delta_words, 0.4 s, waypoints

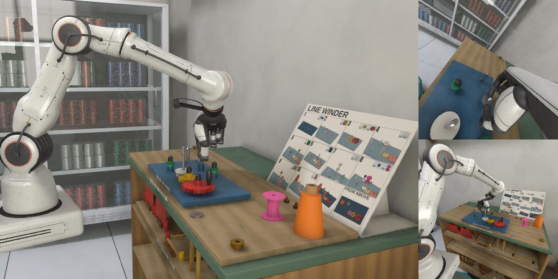R -19 319 1219, 0 100 0, -12 0 99, 14, tips 24 42 154, 25 92 156, 9 64 89, -14 61 80, -31 59 73. Base. Camera 389, 0 20 98, 100 -2 0

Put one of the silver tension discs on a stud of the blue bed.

R down 7 tipaway 0 close 14t501506498i501493497m500500500r500500500l500501499 B500500500
